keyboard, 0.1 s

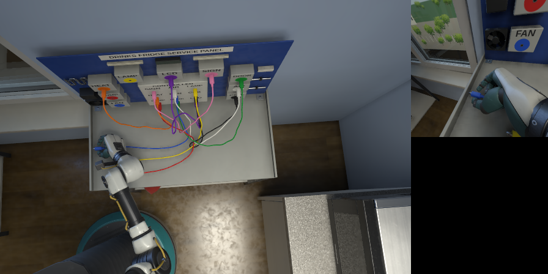R -404 1257 182, -68 73 -5, -8 -1 100, 9, tips 16 29 124, 15 64 125, 6 44 74, -10 40 66, -21 39 60. Base. Camera 1270, 0 98 18, 100 0 0

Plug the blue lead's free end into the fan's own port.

> x9 thumb 1 10 -5 index 2 -10 -5
